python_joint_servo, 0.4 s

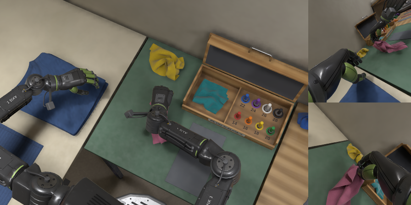R joints 81 5 -103 85 27 -61 85, 555 113 940, 26 7 -96, 91 31 27, 0, tips 18 47 122, 22 60 125, 4 49 125, -12 49 122, -27 52 109. L joints 52 87 -72 98 -25 33 106, 457 364 983, 22 -39 -89, -73 54 -42, 36, tips 15 -21 124, 21 -72 126, 4 -72 125, -12 -73 121, -28 -75 109. Torso joints 473. Base. Camera 84 -174 2371, 29 19 -94, 45 -89 -4
right.servo_j([1.413, 0.089, -1.798, 1.483, 0.473, -1.057, 1.484])
right.gripper.move(0.000)
right.move_thumb(0.018, 0.047, 0.122)
right.move_index(0.022, 0.060, 0.125)
right.move_middle(0.004, 0.049, 0.125)
right.move_ring(-0.012, 0.049, 0.122)
right.move_little(-0.027, 0.052, 0.109)
left.servo_j([0.903, 1.526, -1.260, 1.704, -0.435, 0.568, 1.855])
left.gripper.move(0.036)
left.move_thumb(0.015, -0.021, 0.124)
left.move_index(0.021, -0.072, 0.126)
left.move_middle(0.004, -0.072, 0.125)
left.move_ring(-0.012, -0.073, 0.121)
left.move_little(-0.028, -0.075, 0.109)
torso.move(0.473)
base.move(0.000, 0.000, 0.000)

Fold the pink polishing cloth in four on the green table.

right.servo_j([1.433, 0.106, -1.782, 1.522, 0.507, -1.078, 1.469])
right.move_thumb(0.020, 0.074, 0.106)
right.move_index(0.020, 0.042, 0.118)
right.move_middle(0.005, 0.040, 0.120)
right.move_ring(-0.012, 0.050, 0.122)
left.move_thumb(0.015, -0.021, 0.125)
left.move_middle(0.004, -0.073, 0.126)
